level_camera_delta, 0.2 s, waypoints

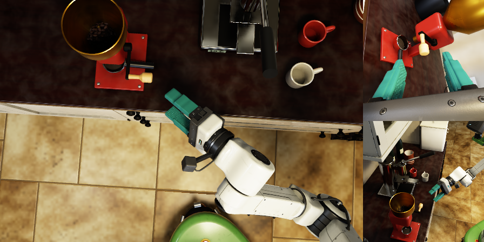R -22 796 100, -71 30 63, 3 -89 46, 61. Camera 1891, 0 100 8, 100 0 0

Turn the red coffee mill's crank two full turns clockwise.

R501500498500500500500
